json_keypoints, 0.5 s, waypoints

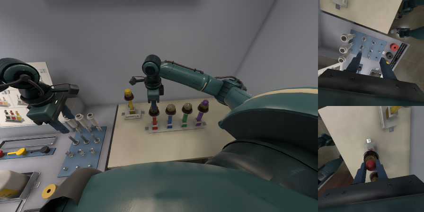R 444 -223 202, -1 0 -100, 89 -46 -1, 28. L 486 119 259, 0 0 -100, -94 34 0, 54. Base. Head -31 47. Camera 97 -41 619, 58 -35 -73, -52 -85 0
{"right": {"points": [444.6, -223.5, 321.7, 422.7, -212.2, 201.8, 465.0, -234.3, 201.5]}, "left": {"points": [485.2, 119.4, 379.1, 451.0, 131.9, 259.0, 520.3, 106.6, 259.3]}, "base": [0.0, 0.0, 0.000], "head": [-0.547, 0.822]}

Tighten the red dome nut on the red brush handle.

{"right": {"points": [445.3, -223.6, 322.6, 413.5, -222.9, 202.8, 476.2, -224.3, 202.5]}, "left": {"points": [485.0, 119.3, 379.3, 450.8, 131.8, 259.2, 520.2, 106.5, 259.5]}, "base": [0.1, -0.1, 0.000]}
